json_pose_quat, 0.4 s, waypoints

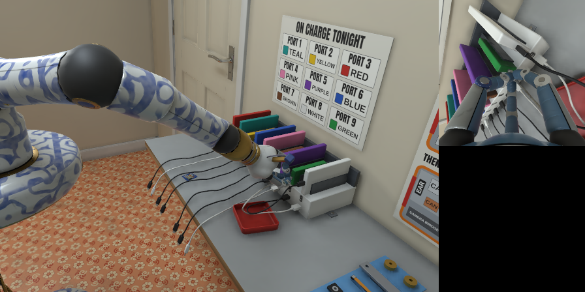R 716 -214 877, 78 -3 -62, -62 -3 -78, 1, tips 0 -4 144, 10 4 146, -10 5 147. Base. Camera 199 -784 1367, 42 77 -47, 89 -46 4
{"arm": {"position": [0.716, -0.214, 0.877], "rotation": [0.293, -0.644, 0.630, -0.320], "gripper": 0.001, "thumb": [0.000, -0.004, 0.144], "index": [0.010, 0.004, 0.146], "middle": [-0.010, 0.005, 0.147]}, "base": [0.000, 0.000, 0.000]}

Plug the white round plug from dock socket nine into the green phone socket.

{"arm": {"position": [0.723, -0.214, 0.877], "gripper": 0.004, "thumb": [0.000, 0.000, 0.143], "index": [-0.014, -0.001, 0.131], "middle": [0.014, -0.003, 0.131]}}
